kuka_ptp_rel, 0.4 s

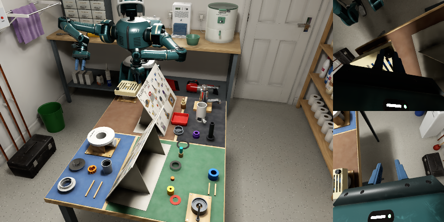R joints 125 62 -123 127 -116 60 69, 488 -242 205, 65 4 -76, 7 -100 0, 35. L joints 80 44 -81 116 -94 95 -146, 396 151 109, -2 -1 -100, 60 80 -2, 23. Torso joints 375. Base. Camera 1856 712 957, -79 -19 -58, -23 97 0

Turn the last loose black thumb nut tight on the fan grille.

L: PTP_REL {A1 0.03, A2 -0.02, A3 -0.04, A4 -0.03, A5 0.04, A6 -0.02, A7 -11.78}
L: GRIP(13.1)
